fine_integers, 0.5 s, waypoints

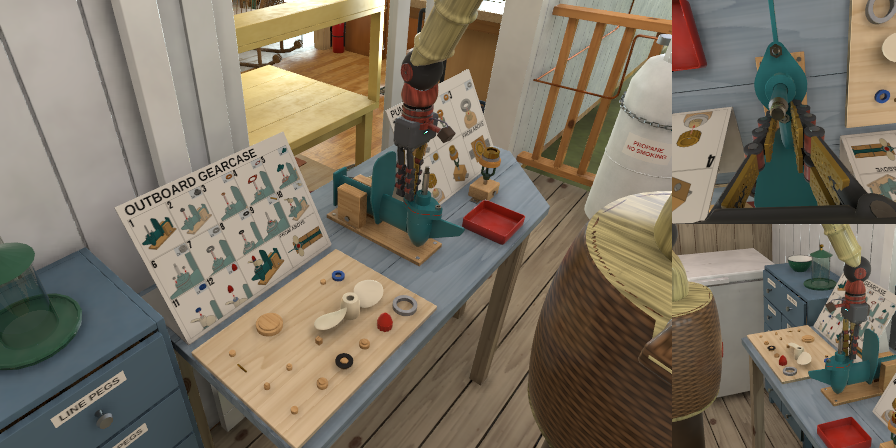R 618 -21 164, 0 0 -100, -17 99 0, 18. Base. Camera -74 651 764, 67 -45 -60, -56 -83 0
61766,-2124,16361,2702,-31267,-48,1848,0,0,0

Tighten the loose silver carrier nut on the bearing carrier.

61769,-2047,16316,-894,-31358,-24,48,2,-8,-6
